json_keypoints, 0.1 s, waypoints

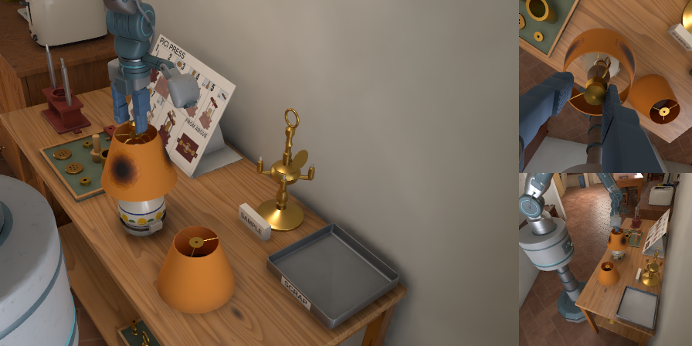R 518 161 301, 0 0 -100, 11 -99 0, 42. Base. Camera -142 -660 948, 65 47 -59, 62 -78 7
{"arm": {"points": [518.3, 161.6, 421.1, 514.9, 192.2, 301.0, 521.7, 130.3, 301.2]}, "base": [0.0, 0.0, 0.000]}

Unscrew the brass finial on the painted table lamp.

{"arm": {"points": [517.5, 162.0, 421.0, 514.3, 192.5, 300.9, 520.9, 130.6, 301.1]}, "base": [0.4, -0.8, 0.001]}
